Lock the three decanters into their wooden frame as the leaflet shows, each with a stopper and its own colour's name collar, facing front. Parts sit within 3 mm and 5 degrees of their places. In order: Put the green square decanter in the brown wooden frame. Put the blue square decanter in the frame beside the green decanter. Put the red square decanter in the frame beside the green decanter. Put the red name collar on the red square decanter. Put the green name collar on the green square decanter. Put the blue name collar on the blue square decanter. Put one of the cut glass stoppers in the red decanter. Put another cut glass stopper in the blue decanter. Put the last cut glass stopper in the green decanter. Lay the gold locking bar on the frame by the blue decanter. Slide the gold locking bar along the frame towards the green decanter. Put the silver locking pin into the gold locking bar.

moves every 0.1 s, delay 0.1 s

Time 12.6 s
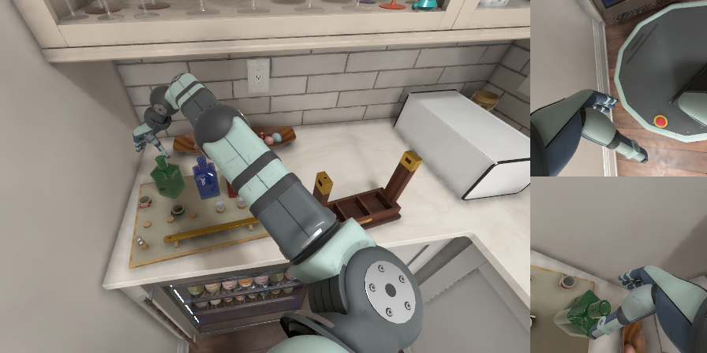C546 R416612387500600500405500532081t513490603i518589604m503590605r489590602e483555329 L475770189548580463563440451080t513510603i518411604m503411605r489410602e455648200 E448545

hold
R502504498
R503510498
R504519499500501499500
R504525500
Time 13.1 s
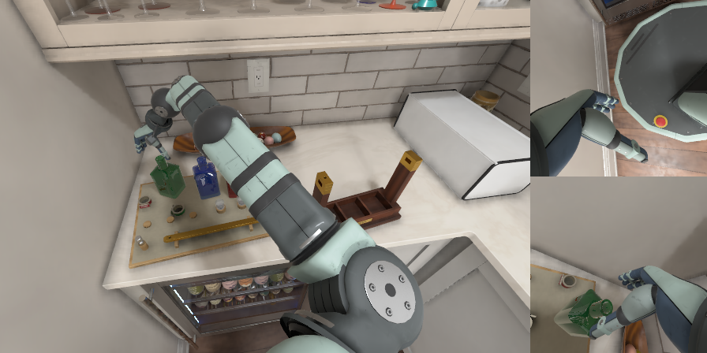C546 R417615387500600500405500532081t513490603i518589604m503590605r489590602e482557329 L475770189548580463563440451080t513510603i518411604m503411605r489410602e455648200 E448545

R504526501
R504523500
R503518500500500500500
R502515499
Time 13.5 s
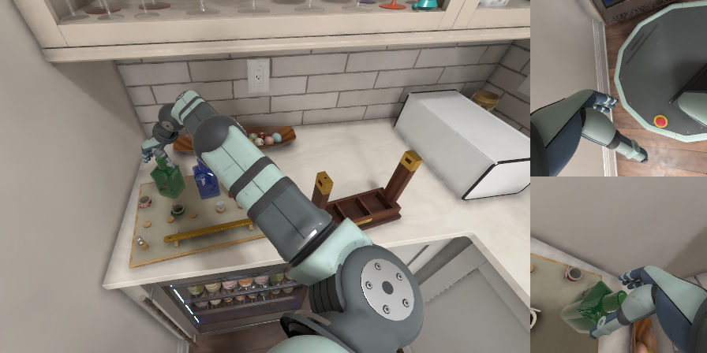C546 R418626387501600500406501533081t513490603i518589604m503590605r489590602e482562330 L475770189548580463563440451080t513510603i518411604m503411605r489410602e455648200 E448545

R502514498
R501514497
R501511498
R501507499
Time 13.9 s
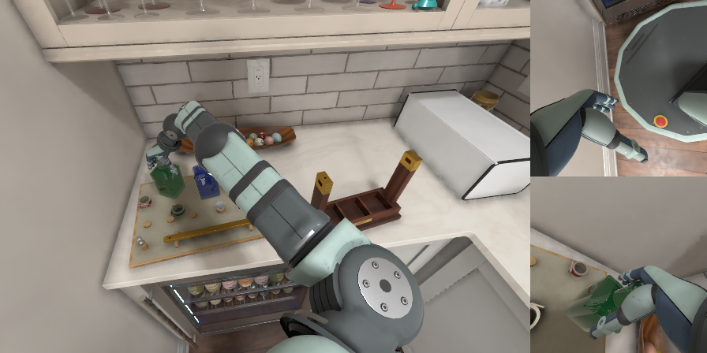C546 R418632387501600500406501533081t513490603i518589604m503590605r489590602e481565330 L475770189548580463563440451080t513510603i518411604m503411605r489410602e455648200 E448545

R501504498
hold
R501499498
Rt500502501i500498501m500498500r500498500
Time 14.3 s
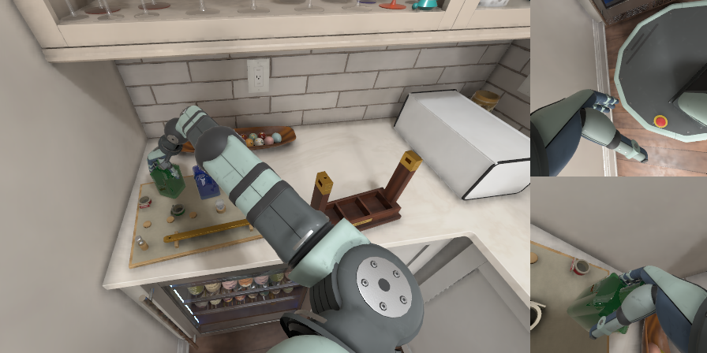C546 R418634387501600500406501533081t513490603i518589604m503590605r489590602e481566330 L475770189548580463563440451080t513510603i518411604m503411605r489410602e455648200 E448545

Rt500505501i500495501m500495500r500495500
Rt500504501m500495500r500495500
Rt500505500i500495500m500495500r500495500
Rt500506500i500495500m500495500r500495500
Ri500495500m500495500r500495500
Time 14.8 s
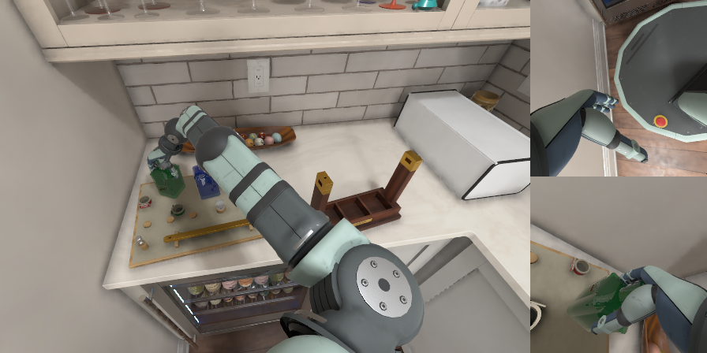C546 R418634387501600500406501533071t513498604i518581605m503582605r490582602e481566330 L475770189548580463563440451080t513510603i518411604m503411605r489410602e455648200 E448545

Rt500505500i500501500m500495500r500495500
Rt500507501i500496501m500498500r500499500
Rt501522500i500487501m500495500r500497500
Rt501535497i499479501m500490500r500495501
Rt502539494i499477500m500488500r500493501
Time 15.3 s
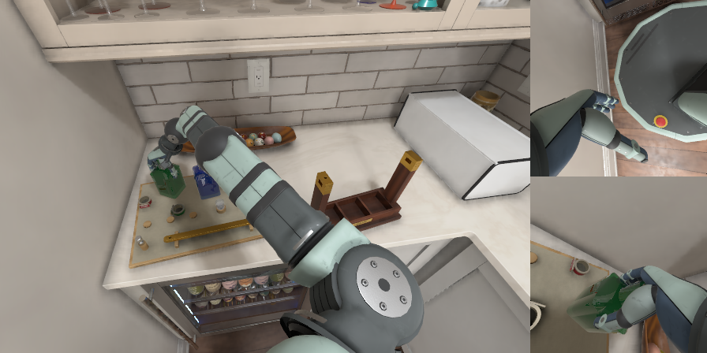C546 R418634387501600500406501533067t513501605i518580606m503581605r489581602e481566330 L475770189548580463563440451080t513510603i518411604m503411605r489410602e455648200 E448545

Rt502539493i499477499m500487499
hold
Rt501538493i500476499
hold
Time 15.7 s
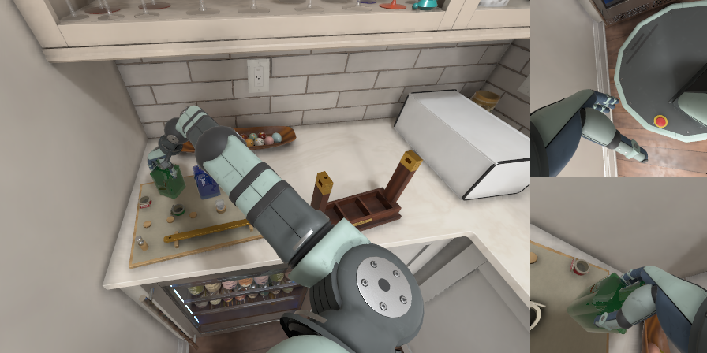C546 R418634387501600500406501533066t514502605i517580605m503580605r489580602e481566330 L476770189548580463563440451080t513510603i518411604m503411605r489410602e455648200 E448545

R501497498
R501493498
R502487499
R503479502500502500500
R506477505500504500500t499539493r501494500
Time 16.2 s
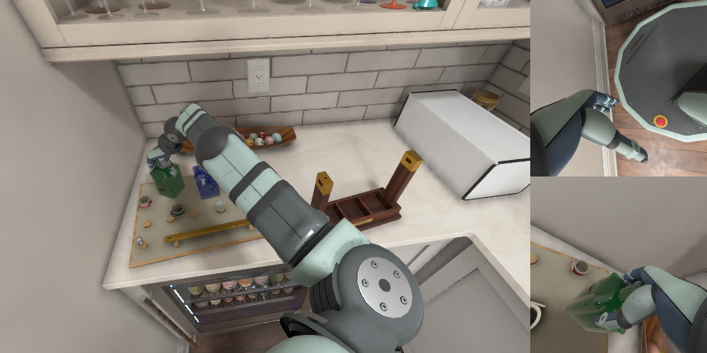C546 R419632387501600499406501533066t514502605i517580605m503580605r489580602e482563330 L476770189548580463563440451080t513510603i518411604m503411605r489410602e455648199 E448545

R511480512501508501500
R516487518501512500500
R521490525501515500500
R525492529500517500500
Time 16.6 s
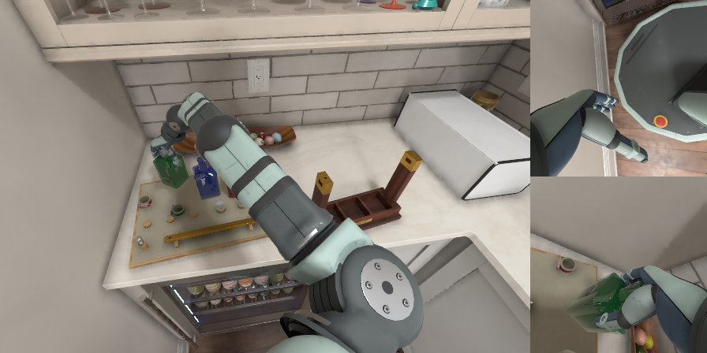C546 R423625395501600500411501546066t513502605i517580605m503580605r489581602e484560331 L476770189548580463563440451080t513510603i518411604m503411605r489410602e455648200 E448545

R532491530500518501500
R539490528501517501500
R545489523501515500500
R548489518501512499500
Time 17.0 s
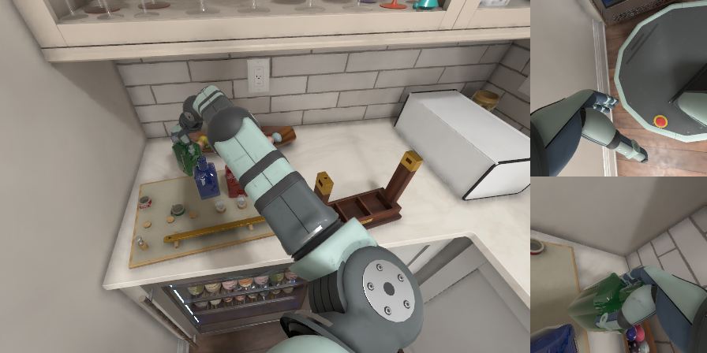C546 R438623408500600500426500567066t512502605i517580605m503580605r489581602e489555333 L476770189548580463563440451080t513510603i518411604m503411605r489410602e455648199 E448545

R551489513501510499500e510485502
R552489509500508500500e511486502
R552489507500506500500
R553489505501505499500
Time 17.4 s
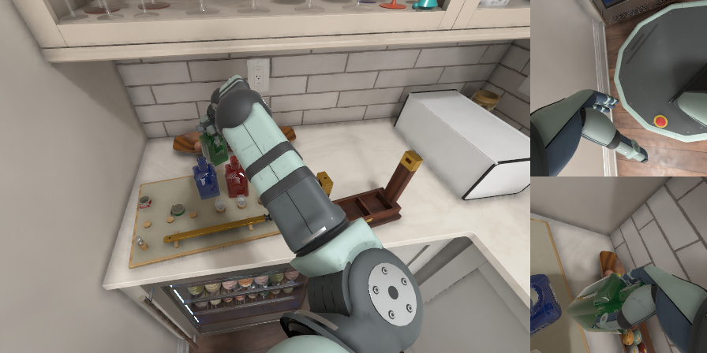C546 R460619414500600500436500577066t512502605i517580605m503580605r489581602e494548334 L475770189548580463563440451080t513510603i518411604m503411605r489410602e455648199 E448545

R553490501501505499500
R553490496500505500500
R553491491500504500500
R552492487500503499500
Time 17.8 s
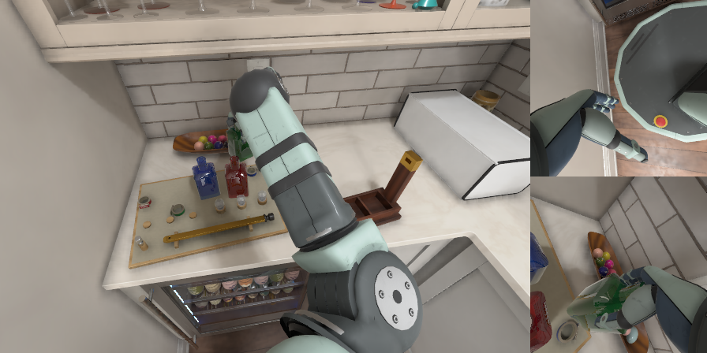C546 R482616415500600500442500582066t512502605i517580605m503580605r489581602e501541333 L475770189548580463563440451080t513510603i518411604m503411605r489410602e455648199 E448545

R550494482
R546495479500501500500
R538495479500501500500
R530496481
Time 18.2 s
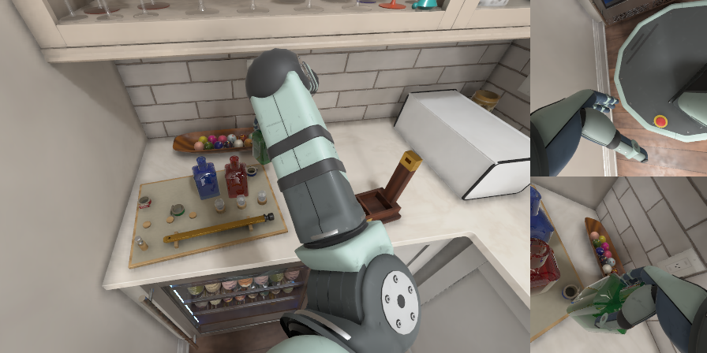C546 R503615408500600500445499583066t512502605i517580605m503580605r489581602e506534332 L475770189548580463563440451080t513510603i518411604m503411605r489410602e455648199 E448545

R520497485
R512497490
hold
R502497497
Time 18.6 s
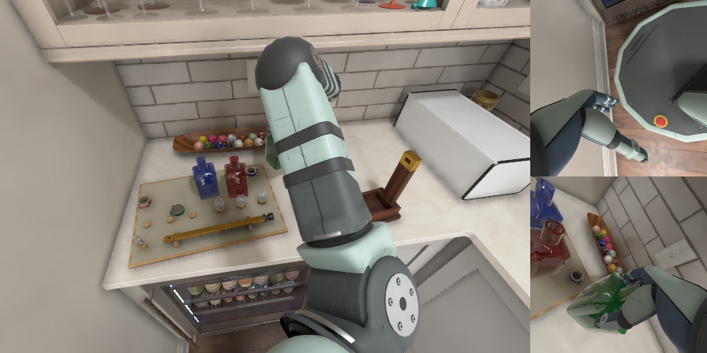C546 R511614404500600500445500583066t512502605i517580605m503580605r489581602e508532331 L475770189548580463563440451080t513510603i518411604m503411605r489410602e455648199 E448545

hold
hold
hold
hold
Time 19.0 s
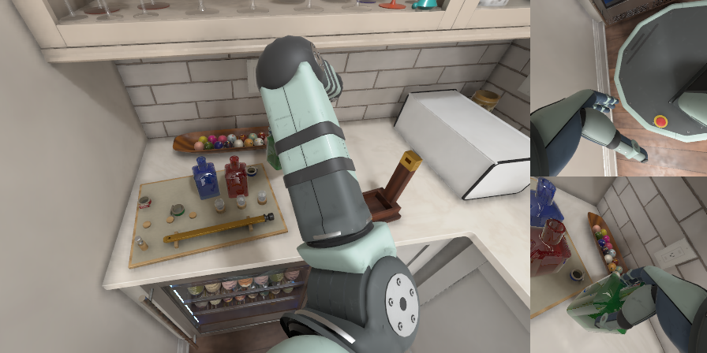C546 R511614403500600500445500583066t512502605i517580605m503580605r489581602e508532331 L475770189548580463563440451080t513510603i518411604m503411605r489410602e455648199 E448545

hold
R499497498
hold
hold
hold
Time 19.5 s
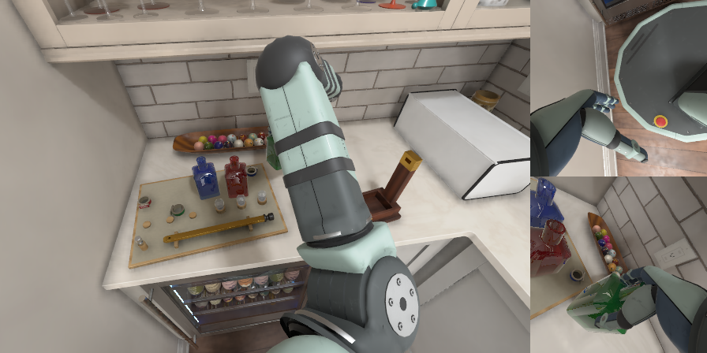C546 R511614403500600500445500583066t512502605i517580605m503580605r489581602e508532331 L475770189548580463563440451080t513510603i518411604m503411605r489410602e455648199 E448545

B499501495
B495504482
R501496497 B490508464
B486512449
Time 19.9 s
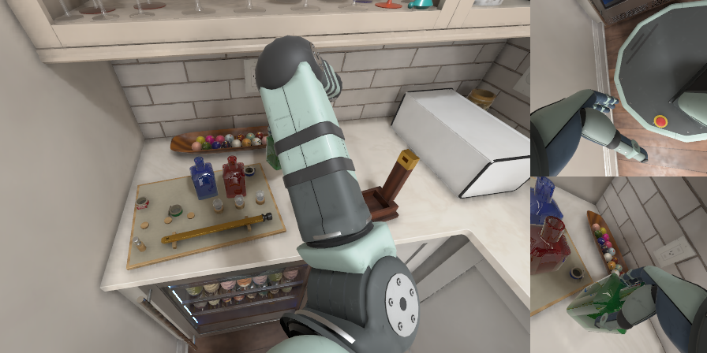C546 R511615403500600500445500583066t512502605i517580605m503580605r489581602e511532329 L476770188548580463563439452080t513510603i518411604m503411605r489410602e456648198 E448545

B485514441
B485514441
B486512449
B490509463
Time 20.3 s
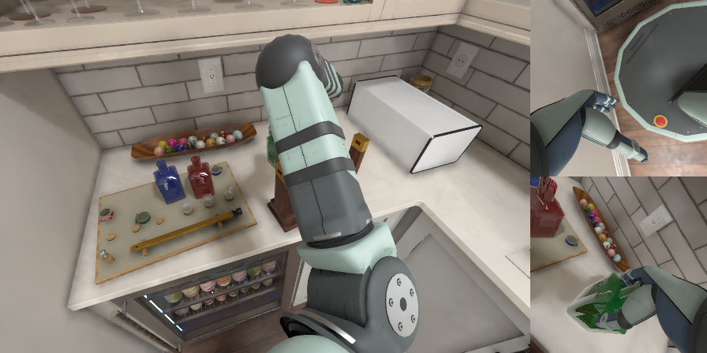C546 R510614403500600500445500583066t512502605i517580605m503580605r489581602e509532330 L475770189547580463563440451080t513510603i518411604m503411605r489410602e454648200 E448545

B495504481
hold
hold
hold
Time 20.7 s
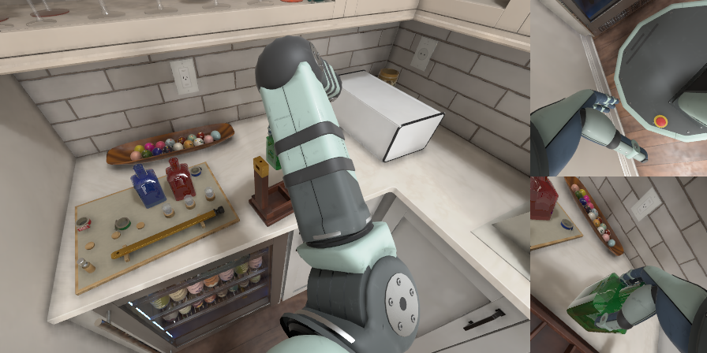C546 R510614404500600500445500583066t512502605i517580605m503580605r489581602e508532331 L475770189548580463563440451080t513510603i518411604m503411605r489410602e455648200 E448545

hold
hold
hold
hold
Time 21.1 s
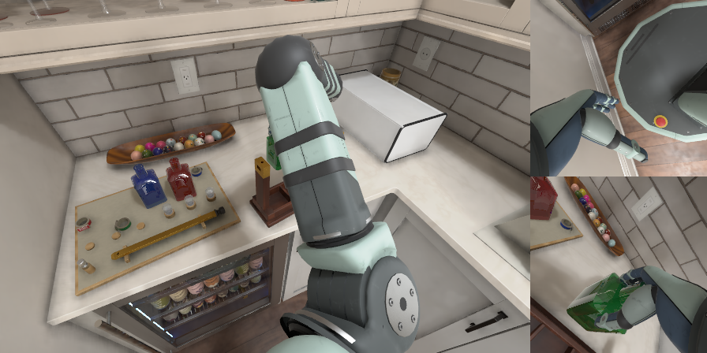C546 R511614403500600500445500583066t512502605i517580605m503580605r489581602e508532331 L475770189548580463563440451080t513510603i518411604m503411605r489410602e455648199 E448545

hold
hold
R500502498
R501507497
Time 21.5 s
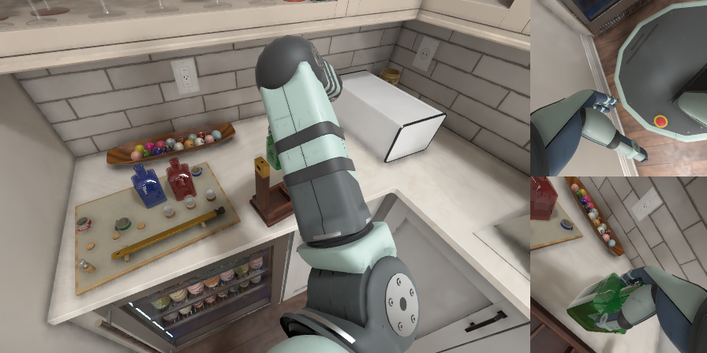C546 R511614403500600500445500583066t512502605i517580605m503580605r489581602e508532331 L475770189548580463563440451080t513510603i518411604m503411605r489410602e455648199 E448545

R501509497
R500507498
R500503498
R500499498
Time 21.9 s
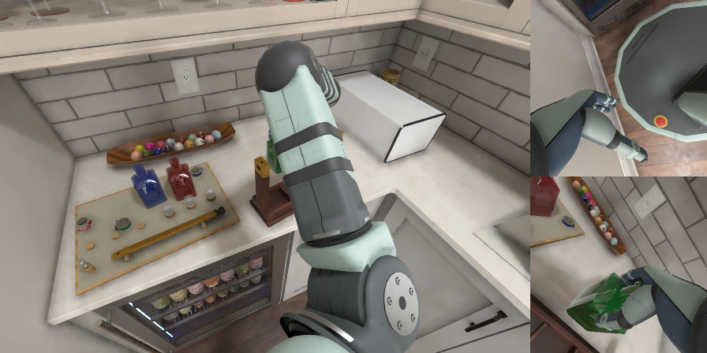C546 R511619403500600500445500583066t512502605i517580605m503580605r489581602e508534332 L475770189548580463563440451080t513510603i518411604m503411605r489410602e455648199 E448545

hold
hold
hold
R503499494501500499500
R508501489
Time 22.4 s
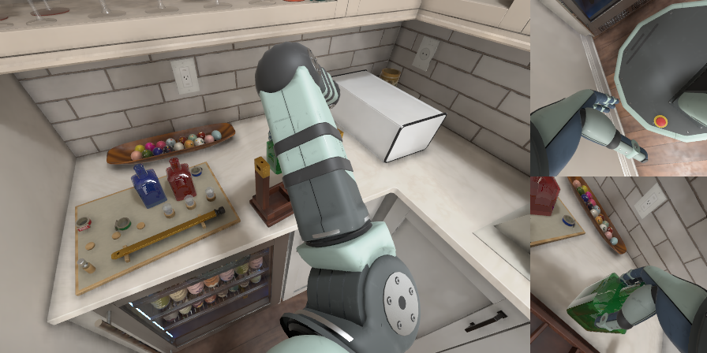C546 R511619403500600500445500583066t512502605i517580605m503580605r489581602e507534332 L475770189548580463563440451080t513510603i518411604m503411605r489410602e455648199 E448545

R515501479500501499500
R521500470
R523500466
R522500466
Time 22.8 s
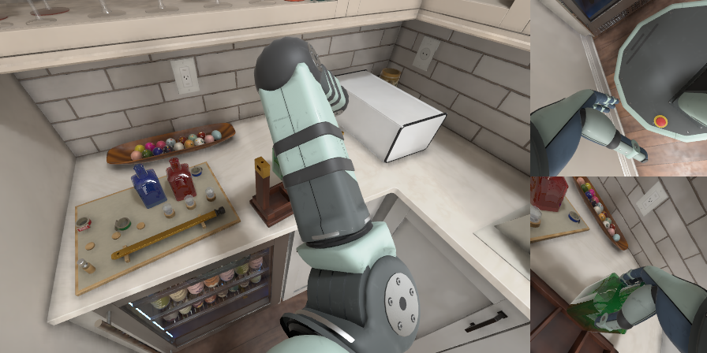C546 R518621394501600501446500584066t512502605i517580605m503580605r489581602e509531330 L475770189548580463563440451080t513510603i518411604m503411605r489410602e455648199 E448545

R517500473500500499500
R511501480
R506505488
R503509494
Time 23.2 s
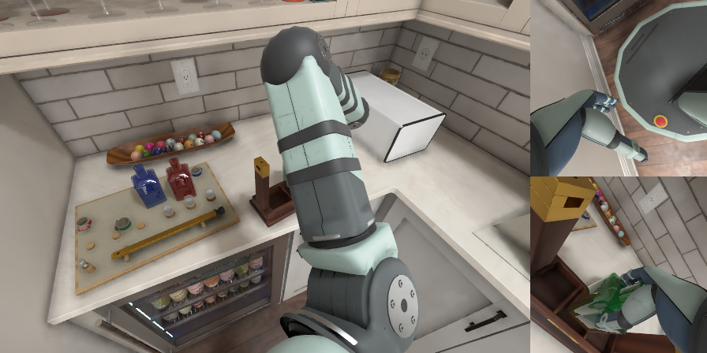C546 R524622384501600501446500584066t512502605i517580605m503580605r489581602e510529330 L475770189548580463563440451080t513510603i518411604m503411605r489410602e455648200 E448545

R501509497
R500506498
R500502498
Rt501538494m501487500
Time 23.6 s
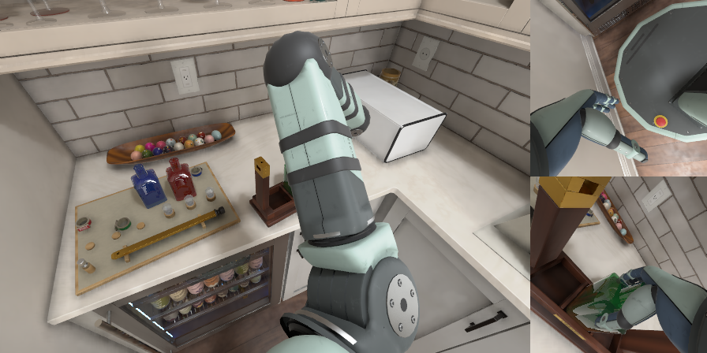C546 R524626384501600501446500584066t512502605i517580605m503580605r489581602e511531331 L475770189548580463563440451080t513510603i518411604m503411605r489410602e455648199 E448545

hold
hold
R501501498
R500506498
R500509498
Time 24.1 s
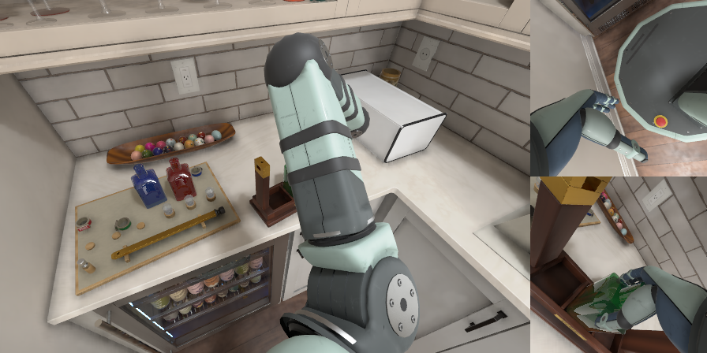C546 R524627384501600501446500584066t512502605i518580605m503581606r489581602e511532332 L475770189548580463563440451080t513510603i518411604m503411605r489410602e455648199 E448545

R500509497
R501507497
R501504497
R501501498
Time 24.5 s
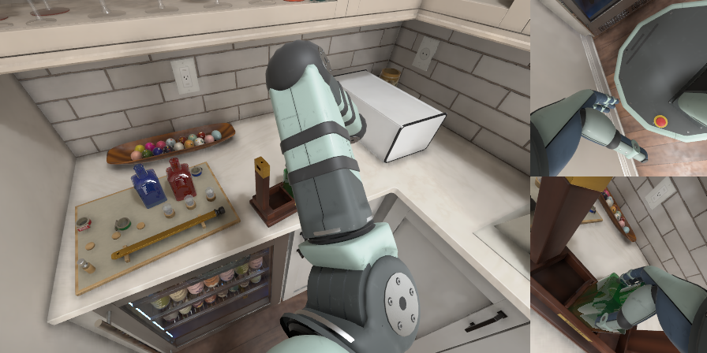C546 R524632384501600501446500584066t512502605i518580605m503581606r489581602e512535334 L475770189548580463563440451080t513510603i518411604m503411605r489410602e455648199 E448545

hold
R500498497
hold
R500499497t501529497i500482500m501490499r500495501
Rt500510501i500494501m500497500r500498500
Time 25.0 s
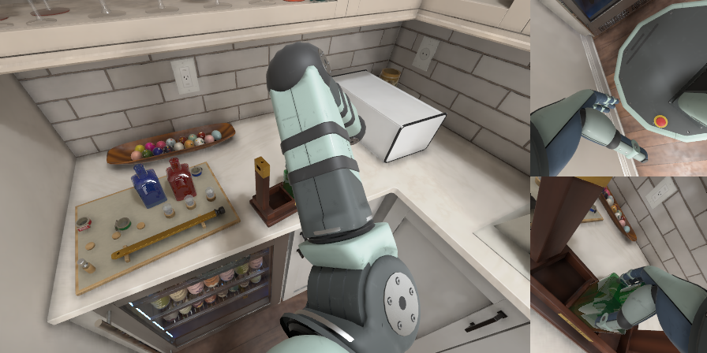C546 R524632384501600501446500584066t512502605i518580605m504581605r489581602e512535334 L475770189548580463563440451080t513510603i518411604m503411605r489410602e455648199 E448545

Rt500499500i500501500m500501500r500501500
hold
hold
Rt500499500i500500501m500501500r500501500
Rt500497500i500502500m500503500r500503500
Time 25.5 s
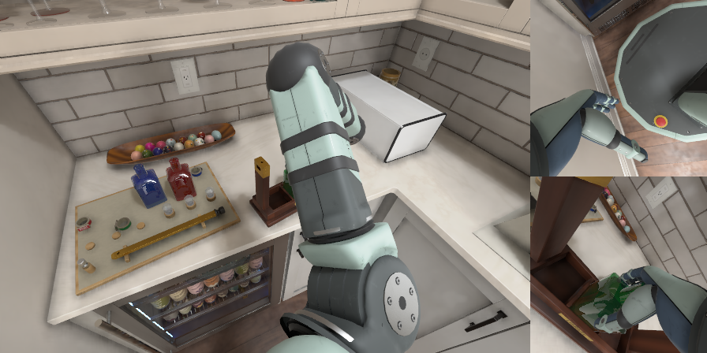C546 R524632384501600501446500584071t512499604i518583605m503583605r489583602e512535334 L475770189548580463563440451080t513510603i518411604m503411605r489410602e455648199 E448545

Rt500493500i500504500m500505500r500504500
Ri500504499r500504500
Rt501497500m500501500r500501500
Rm500499500r500499500
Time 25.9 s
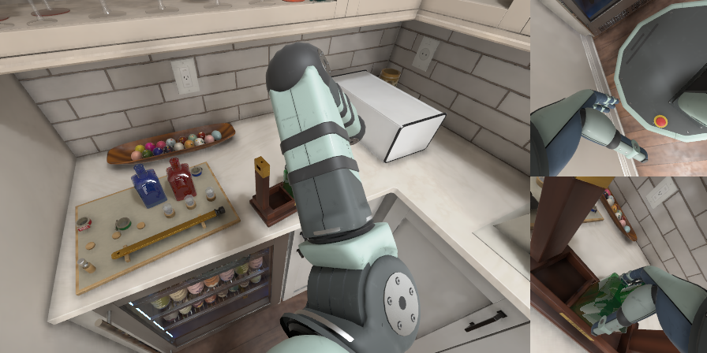C546 R524632384501600501446500584081t512493604i517588605m503587605r489587602e512535334 L475770189548580463563440451080t513510603i518411604m503411605r489410602e455648200 E448545

R501500499m500498500
Rt500501500
hold
Ri500501500
R501499498t500498499i500503499m500502500r500502500
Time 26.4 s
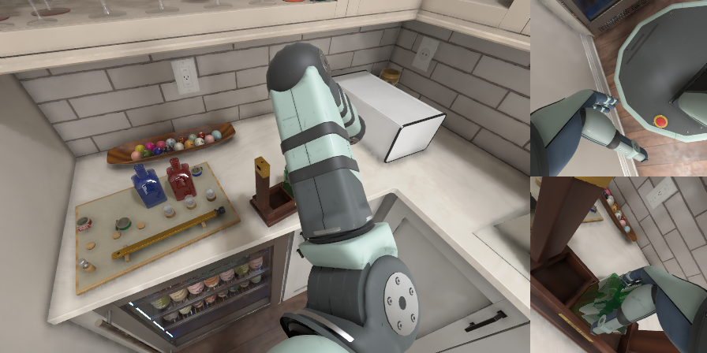C546 R524632384501600501446500584080t513494604i518587605m503586605r489586602e512535335 L475770189548580463563440451080t513510603i518411604m503411605r489410602e455648200 E448545

R501493498t500496499i501503499m500504500r500504500
R500486499t500496499i501503499
R498475499i500501500e493488489
R495466499i500499500e491484485
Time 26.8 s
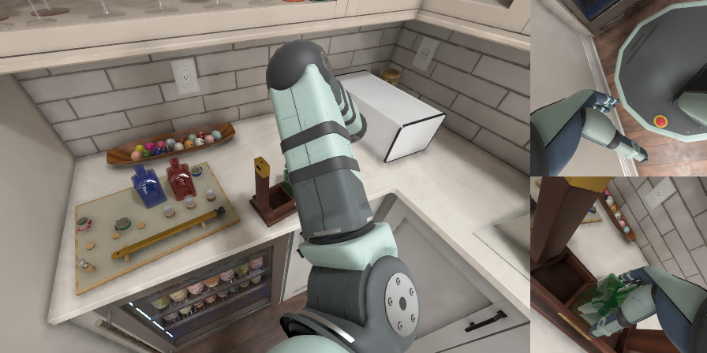C546 R524629384501600500446500584081t513490603i518590604m503589606r489590602e510532332 L475770189548580463563440451080t513510603i518411604m503411605r489410602e455648200 E448545

R485465502e487484482
R475470506500499501500e483488483
R464474510
R455477512500499501500
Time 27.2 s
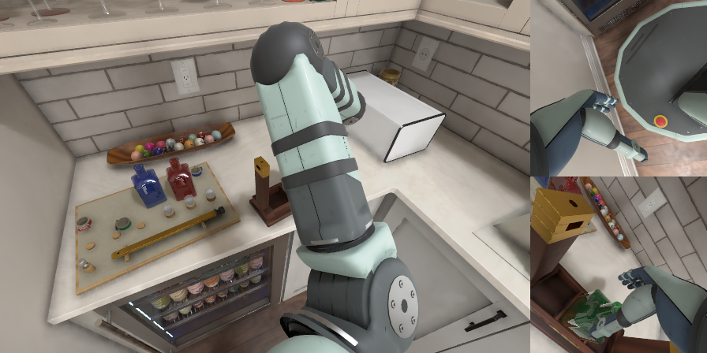C546 R517615386501600500445500584081t513489603i518589604m503589605r489590602e503526325 L475770190548580463563440451080t513510603i518411604m503411605r489410602e455648200 E448545

R450479511
R449481508500499501500
R447486504
R446491500
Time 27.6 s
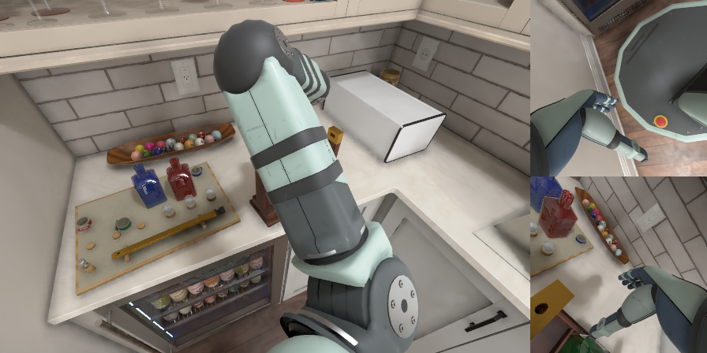C546 R495607390500600500444500583081t513489603i518589604m503589605r489590602e493525317 L475770189548580463563440451080t513510603i518411604m503411605r489410602e455648200 E448545

R446497497
R446501494
R446503492
R446504491e475514485
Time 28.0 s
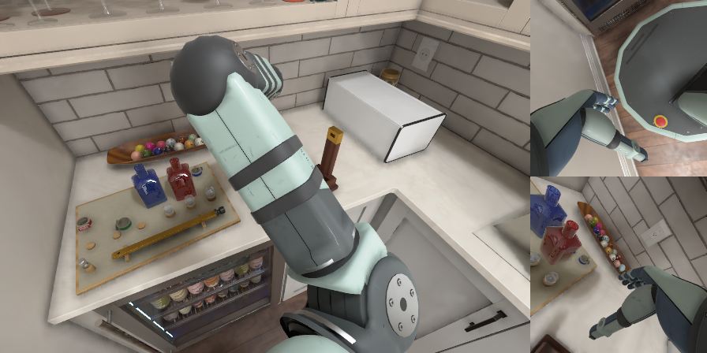C546 R472606389500600500444501583081t513489603i518589604m503589605r489590602e483529310 L475770189548580463563440451080t513510603i518411604m503411605r489410602e455648200 E448545

R446505491
R446506491
R447506490
R447506490
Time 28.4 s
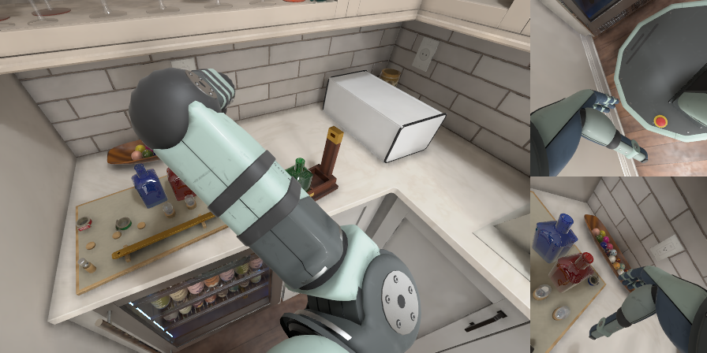C546 R448609386501600500444501583081t513489603i518589604m503589605r489590602e474535305 L475770189548580463563440451080t513510603i518411604m503411605r489410602e455648200 E448545

R447505490
R447506490500499501500
R448506490
R450506490
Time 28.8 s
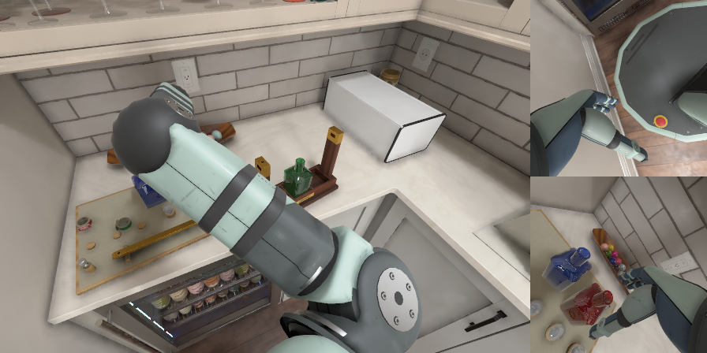C546 R425612382501600500443501583081t513489603i518589604m503589605r489590602e470542304 L475770190548580463563440451080t513510603i518411604m503411605r489410602e455648200 E448545

R457505491
R466503492
R478502495
R487501496
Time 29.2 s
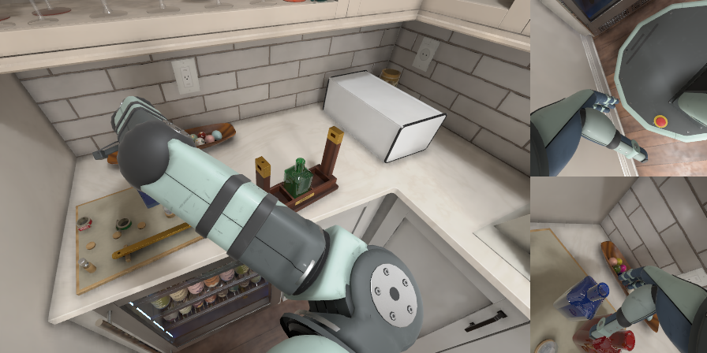C546 R408614378501600500443501582081t513489603i518589604m503589605r489590602e468550307 L476770189548580463563440451080t513510603i518411604m503411605r489410602e456648200 E448545

hold
R500499499
hold
hold
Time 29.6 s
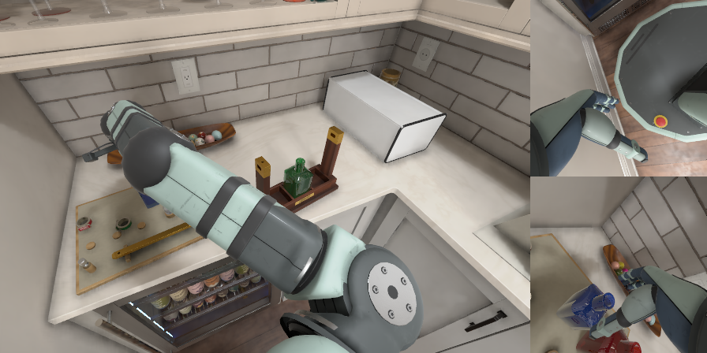C546 R405615378501600500443500582081t513489603i518589604m503589605r489590602e467551307 L476770189548580463563440451080t513510603i518411604m503411605r489410602e456648200 E448545

hold
hold
hold
R502500500
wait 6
R501500499
R501505499
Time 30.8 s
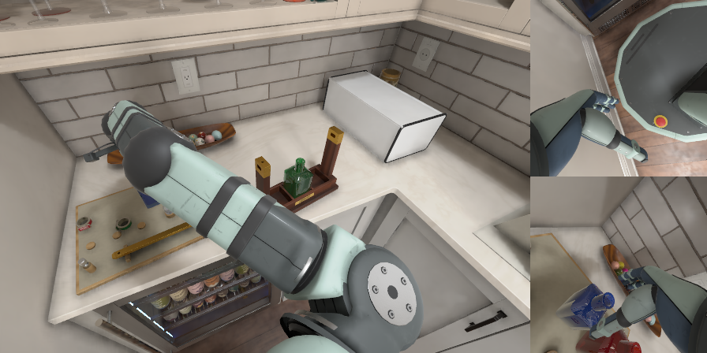C546 R405615378501600500443500582081t513489603i518589604m503589605r489590602e467551307 L475770189548580463563440451080t513510603i518411604m503411605r489410602e455648200 E448545

R501511500
R500520500
R499526500
R500525500
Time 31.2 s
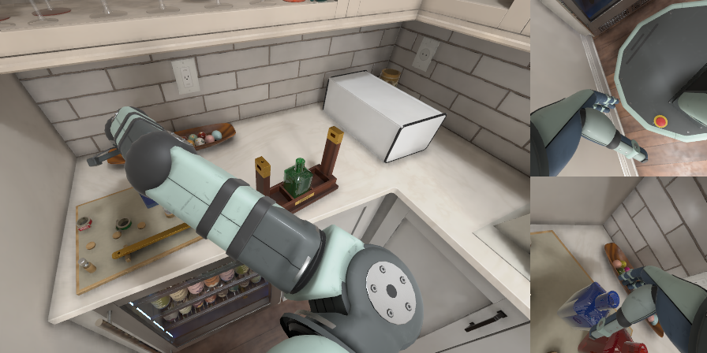C546 R405622379501600500443501582081t513489603i518589604m503589605r489590602e466556309 L475770189548580463563440451080t513510603i518411604m503411605r489410602e455648200 E448545

R501519499499500500500
R502515499
R502515499
R501513499
